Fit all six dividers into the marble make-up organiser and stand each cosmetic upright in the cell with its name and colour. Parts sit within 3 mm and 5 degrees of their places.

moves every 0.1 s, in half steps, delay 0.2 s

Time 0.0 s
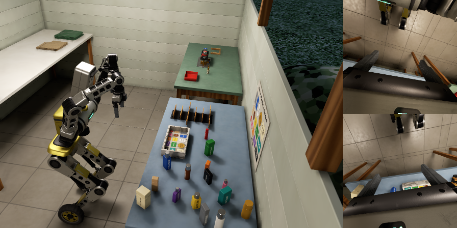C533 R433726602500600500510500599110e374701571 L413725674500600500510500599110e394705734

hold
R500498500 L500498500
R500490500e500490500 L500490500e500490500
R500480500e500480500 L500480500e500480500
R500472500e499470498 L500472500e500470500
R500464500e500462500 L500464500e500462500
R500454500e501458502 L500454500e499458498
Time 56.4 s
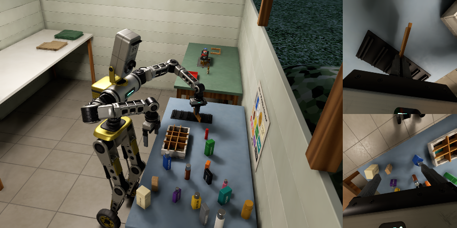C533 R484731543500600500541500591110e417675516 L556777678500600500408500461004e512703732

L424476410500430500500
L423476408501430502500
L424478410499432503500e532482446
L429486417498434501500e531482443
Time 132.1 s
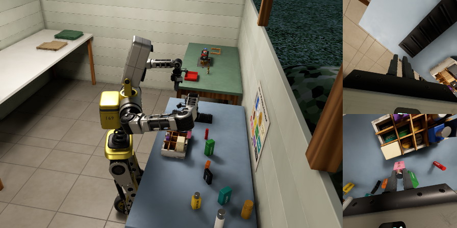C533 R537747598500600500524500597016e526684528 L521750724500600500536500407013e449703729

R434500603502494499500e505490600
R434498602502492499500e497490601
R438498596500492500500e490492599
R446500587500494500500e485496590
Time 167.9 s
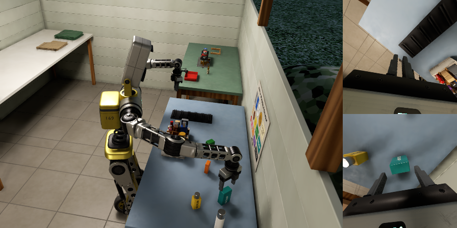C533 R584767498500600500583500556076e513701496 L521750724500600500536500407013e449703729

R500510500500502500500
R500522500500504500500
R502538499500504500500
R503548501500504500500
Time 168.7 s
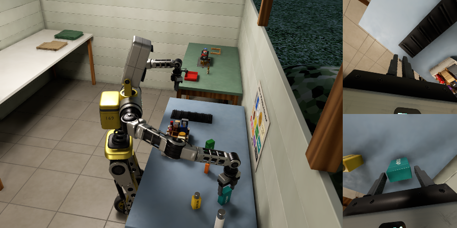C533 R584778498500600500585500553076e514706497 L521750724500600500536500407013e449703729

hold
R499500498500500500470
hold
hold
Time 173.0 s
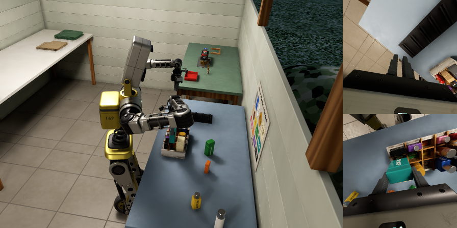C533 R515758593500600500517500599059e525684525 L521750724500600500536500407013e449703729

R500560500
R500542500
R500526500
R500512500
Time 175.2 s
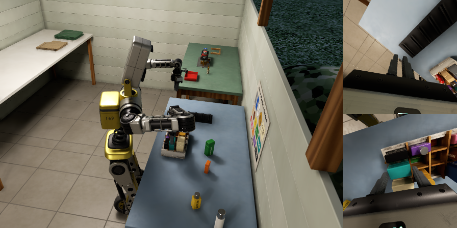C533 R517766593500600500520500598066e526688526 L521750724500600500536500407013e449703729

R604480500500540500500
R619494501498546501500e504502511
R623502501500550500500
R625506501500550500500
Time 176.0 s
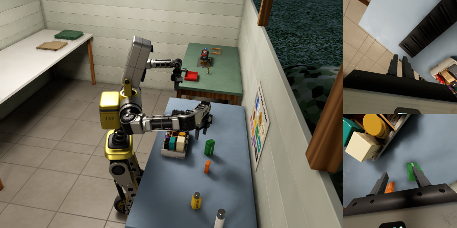C533 R564761594499600500575501566066e529692532 L521750724500600500536500407013e449703729

R540504501499516498500
R521502499499508498500
R509500501
hold
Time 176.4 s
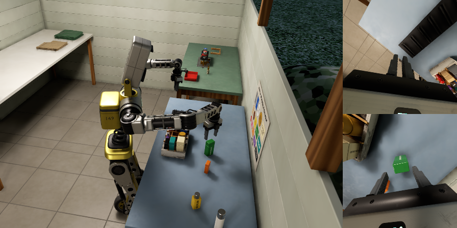C533 R574762593499600500584501554066e530695538 L521750724500600500536500407013e449703729

hold
R500510500499502498500
R502522499499504498500
R501540497500504500500
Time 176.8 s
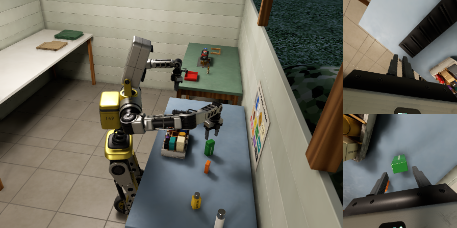C533 R575762594500600500584500554066e530695539 L521750724500600500536500407013e449703729

R502550499502504499500
R502542499
R500528500
R500514500
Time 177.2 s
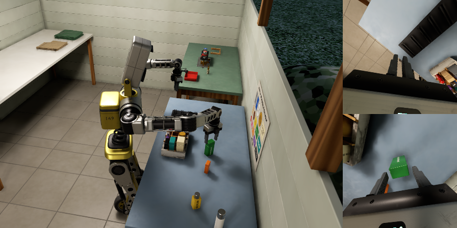C533 R575771593500600500586500551066e531699539 L521750724500600500536500407013e449703729

hold
hold
R498500501500500500470
hold
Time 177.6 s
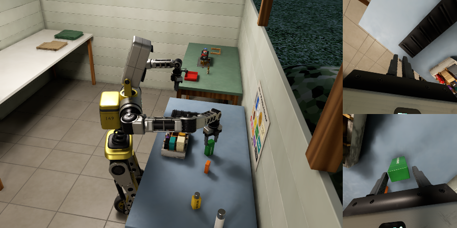C533 R575773593500600500586500552066e531700539 L521750724500600500536500407013e449703729

hold
hold
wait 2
R502484499
R496466501e497474499
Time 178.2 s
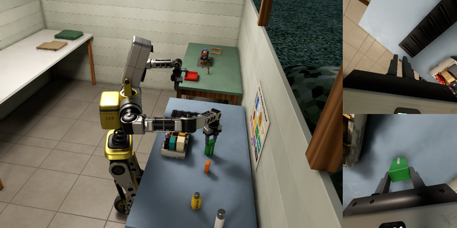C533 R575773593500600500586499552049e531700539 L521750724500600500536500407013e449703729

R470442511500488500500
R438424517500474500500
R417414523500464500500
R409414525500460500500
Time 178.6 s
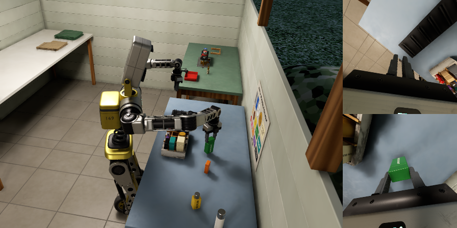C533 R571764595501600500582499557049e529692536 L521750724500600500536500407013e449703729

R408416528498458501500
R406420529499458503500
R396438530501456502500e484458501
R388460531501452502500
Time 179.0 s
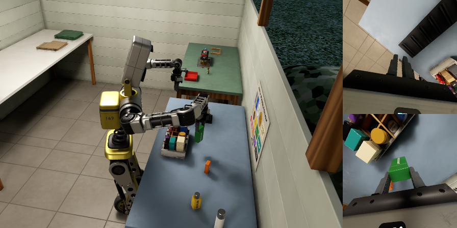C533 R551746600501600500562499579049e526681533 L521750724500600500536500407013e449703729

R389480533501452502500
R399492531501456502500
R423498523498466501500
R450500515498478501500
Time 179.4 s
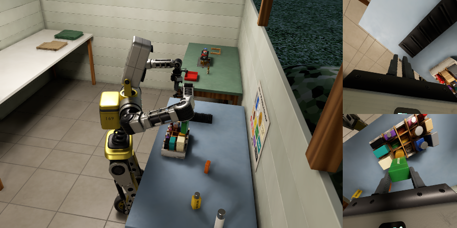C533 R528738607500600501531499595049e524676535 L521750724500600500536500407013e449703729

R473500507501488502500
R489500504
hold
hold
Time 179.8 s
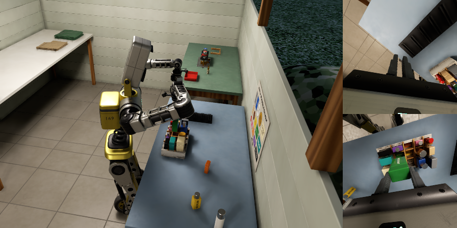C533 R518738610500600500516500599049e524676538 L521750724500600500536500407013e449703729

hold
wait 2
R499512498
R499530498e503504501
R500556500
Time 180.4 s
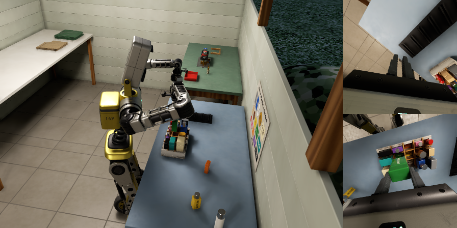C533 R518738610500600501517500599049e524676538 L521750724500600500536500407013e449703729

R502576499
R500584500
R500580500
R500572500
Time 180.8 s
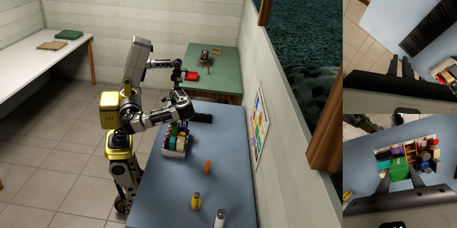C533 R518752610500600500517500599049e527682540 L521750724500600500536500407013e449703729

R499560498
R500542500
R500526500
R500512500
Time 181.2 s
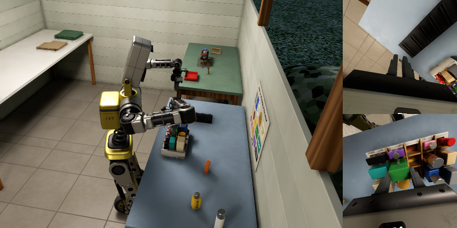C533 R518767609499600500517500599049e529690542 L521750724500600500536500407013e449703729

R500504500
hold
R500504500500498500500
hold
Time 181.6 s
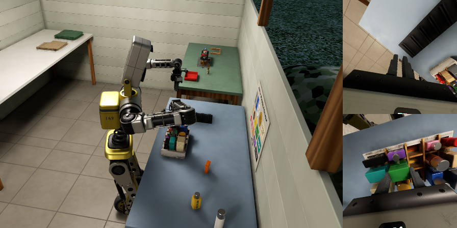C533 R518769610500600501517499599049e529690542 L521750724500600500536500407013e449703729

R500500500500500500500
R500500500500502500500
hold
hold
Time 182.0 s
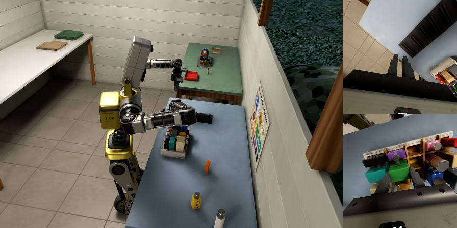C533 R518769610500600501516499599049e529690542 L521750724500600500536500407013e449703729

R500500500500500500510
R500502500500500500507
hold
R500502500
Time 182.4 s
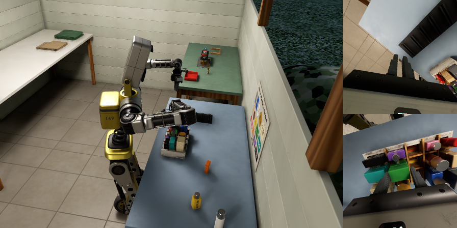C533 R518769610500600501517499599056e529690542 L521750724500600500536500407013e449703729

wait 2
R500498500
R500488500
R500474500
R504452494500504500500
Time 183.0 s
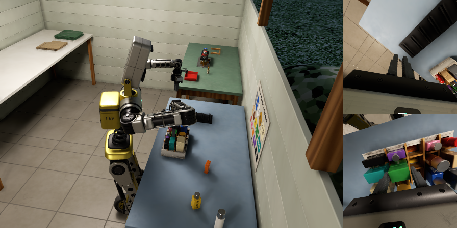C533 R518769610500600501517499599056e529690542 L521750724500600500536500407013e449703729

R511432488500510500482
R529440469500530500500
R549464445500552500500
R563486427500568500500
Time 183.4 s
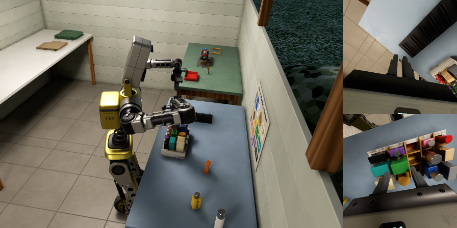C533 R520757608500600501523499597039e527684536 L521750724500600500536500407013e449703729

R571498418498576501500e479494427
R576506414498580501500e477500429
R578512413500582500500e478506438
R576524414500582500500
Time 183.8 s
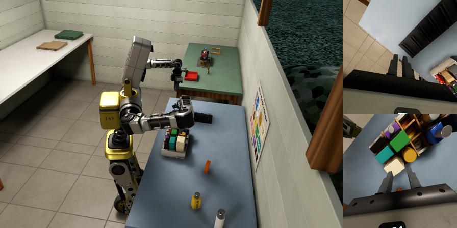C533 R534755592500600501569500573038e523683520 L521750724500600500536500407013e449703729

R576532414498580501500
R575536417498580501500
R575536417499580498500
R570538421499574498500
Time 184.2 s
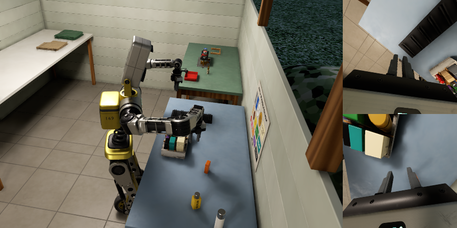C533 R551760573499600500598501519038e519688509 L521750724500600500536500407013e449703729

R560542430498566501500
R544536451500548500500e501514496
R526526472499528498500
R512514487499512498500
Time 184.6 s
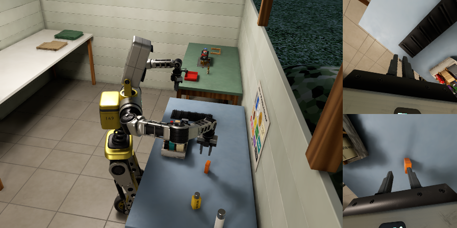C533 R565769556499600500594501466038e519693506 L521750724500600500536500407013e449703729

R505508496500504500500
R502502499500502500500
R500500500
hold
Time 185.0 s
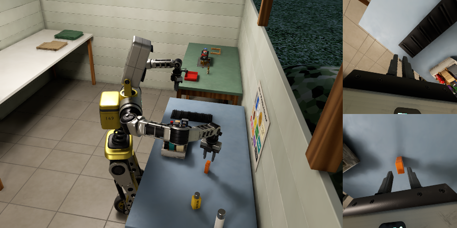C533 R568772554499600500590501457038e519693506 L521750724500600500536500407013e449703729

hold
R500510500
R498522501
R497538499499498498500
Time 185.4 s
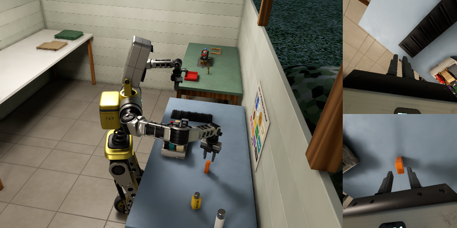C533 R568773554500600500590500457038e519694506 L521750724500600500536500407013e449703729

R497548499
R500542500
R500528500
R500512500
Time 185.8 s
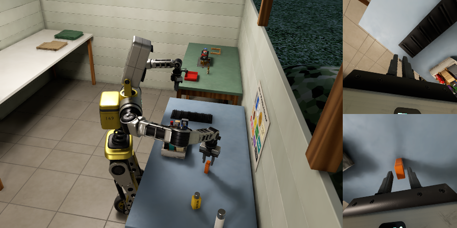C533 R567781553500600500591500458038e520698507 L521750724500600500536500407013e449703729

hold
hold
R500500500500500500471
hold
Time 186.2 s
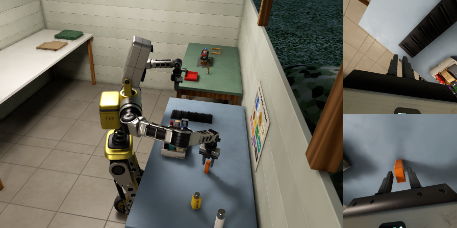C533 R567783553500600500591500458038e520698507 L521750724500600500536500407013e449703729

hold
hold
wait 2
R500486500
R497468503
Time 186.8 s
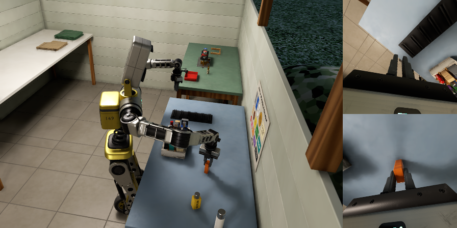C533 R567783553500600500591500458021e520699507 L521750724500600500536500407013e449703729

R477448531500496500500
R453434561500494500500
R439428581498492501500e501450521
R432428585499490503500e505450532
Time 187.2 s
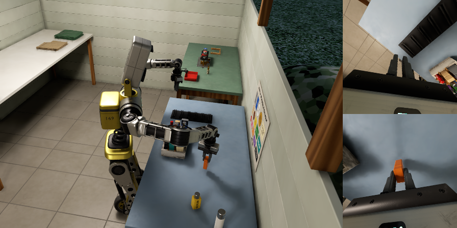C533 R562773560501600500592499460021e520693507 L521750724500600500536500407013e449703729

R433428587501490502500
R434430584501492502500
R432434585501492502500
R431440588501490502500
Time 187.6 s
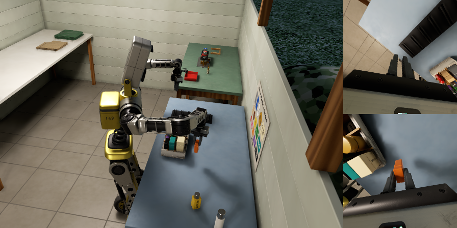C533 R548757579500600500594500466021e521683515 L521750724500600500536500407013e449703729

R429458593501490502500e509464569
R424478597500490500500e511470581
R422492599502488499500e510478590
R422496599503488501500
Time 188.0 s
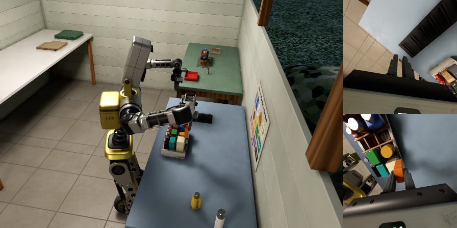C533 R531747599500600499596500473021e523675530 L521750724500600500536500407013e449703729

R427498595501490502500
R433500587501492502500
R450500564502494499500
R468500541502494499500
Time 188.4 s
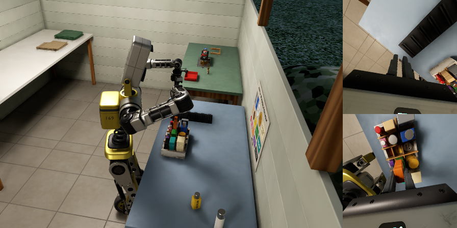C533 R515747619499600499598500481021e523673550 L521750724500600500536500407013e449703729

R484500520
R494500508
hold
R500500500
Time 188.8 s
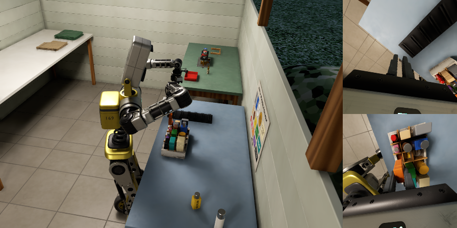C533 R511747625500600500599500484021e522673556 L521750724500600500536500407013e449703729

hold
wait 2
R499512498
R499530498
R500558500
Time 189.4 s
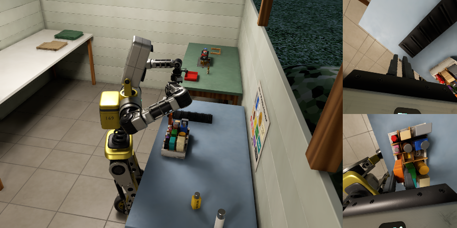C533 R511748625500600500599500483021e522673557 L521750724500600500536500407013e449703729

R500580500
R500586500
R500582500e508534523
R500572500e505530521
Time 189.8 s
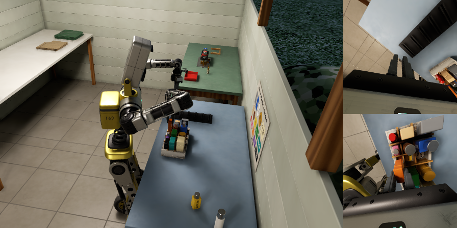C533 R511764625499600500599501484021e525681560 L521750724500600500536500407013e449703729

R500562500e505528515
R500546500
R500528500
R500512500
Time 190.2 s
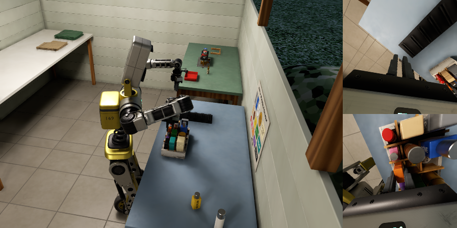C533 R510777625500600500599500484021e526687564 L521750724500600500536500407013e449703729

hold
hold
R500500500
hold
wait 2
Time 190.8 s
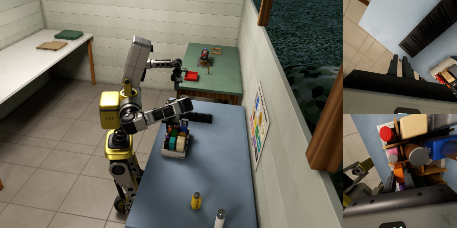C533 R510779625500600500599500483021e526688564 L521750724500600500536500407013e449703729

R500500500500500500510
R500502500500500500507
hold
hold
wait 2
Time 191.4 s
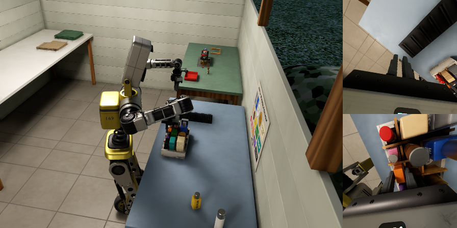C533 R510779625500600500599500483028e526688564 L521750724500600500536500407013e449703729

R500498500
R500488500
R500474500
R501446497500502500500
R503418490500502500515
R508408470500506500500
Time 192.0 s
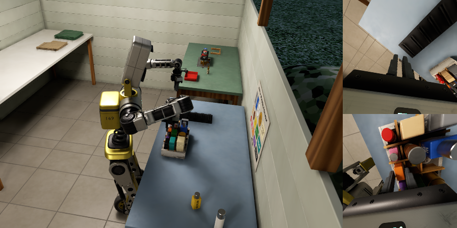C533 R511772625500600500599500483028e526684562 L521750724500600500536500407013e449703729

R514416442498512501500
R522444416498520501500
R527474395501524502500
R530492386501526502500e484488383
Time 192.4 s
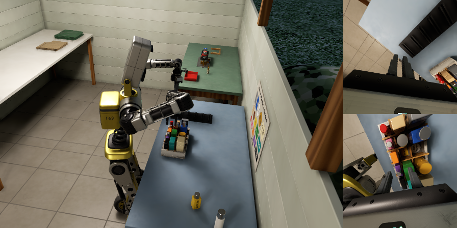C533 R514755613500600500597500474043e524674547 L521750724500600500536500407013e449703729

R529500384498526501500e475492386
R529504384497526499500e467504387
R529506384498526501500e460514385
R531506383500526500500e451520390
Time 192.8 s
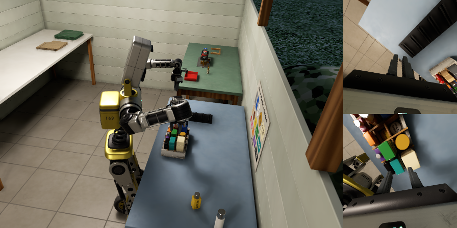C533 R520754588500600500590501456043e519674520 L521750724500600500536500407013e449703729

R531508383498526501500e444524395
R530510386497526499500e438536401
R530510386497526499500e435556406
R531510383498526501500e431570412
